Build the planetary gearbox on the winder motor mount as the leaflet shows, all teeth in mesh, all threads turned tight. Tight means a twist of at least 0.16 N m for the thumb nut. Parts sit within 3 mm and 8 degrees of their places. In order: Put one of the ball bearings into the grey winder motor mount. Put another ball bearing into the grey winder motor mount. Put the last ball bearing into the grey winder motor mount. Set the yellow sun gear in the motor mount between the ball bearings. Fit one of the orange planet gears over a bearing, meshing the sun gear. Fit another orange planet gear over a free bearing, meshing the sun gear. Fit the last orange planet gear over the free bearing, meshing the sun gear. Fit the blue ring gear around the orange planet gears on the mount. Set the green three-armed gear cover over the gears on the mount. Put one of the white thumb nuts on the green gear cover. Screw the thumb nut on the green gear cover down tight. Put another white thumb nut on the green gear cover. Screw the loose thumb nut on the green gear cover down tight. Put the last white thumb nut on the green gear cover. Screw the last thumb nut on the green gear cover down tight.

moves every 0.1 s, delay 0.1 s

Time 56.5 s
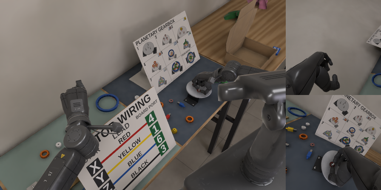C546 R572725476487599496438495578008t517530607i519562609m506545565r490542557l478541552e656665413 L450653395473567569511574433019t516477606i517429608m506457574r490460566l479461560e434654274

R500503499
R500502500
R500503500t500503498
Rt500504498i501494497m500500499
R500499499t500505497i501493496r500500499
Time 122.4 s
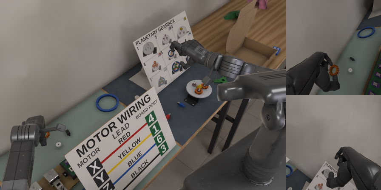C546 R534653452447567552443427537029t516516607i516577608m506544574r490540566l479539559e649664418 L409700394492598516528518406021t517478607i517430608m506455562r490458556l478458551e433655288

L542454500517502506500
L543454500516502507500
L542454500516502507500
L542455500517502507500
L541455500517502507500
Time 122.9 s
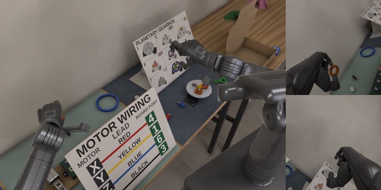C546 R534653452447567552443427537029t516516607i516577608m506544574r490540566l479539559e649664419 L428678395482589543522546414021t517478607i517430608m506455562r490458556l478458551e434653276

L541456500517502506500
L539457500516502506500e500499500
L535461500514501506500
L529468500512501505500
L521477501509501503500
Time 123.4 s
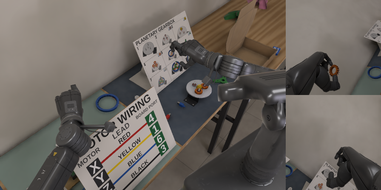C546 R535653452447567552443427537029t516516607i516577608m506544574r490540566l479539559e649664419 L447657396474572564513569429021t517478607i517430608m506455562r490458556l478458551e434653274

L512487500505501502500
hold
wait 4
L500500500
hold
hold
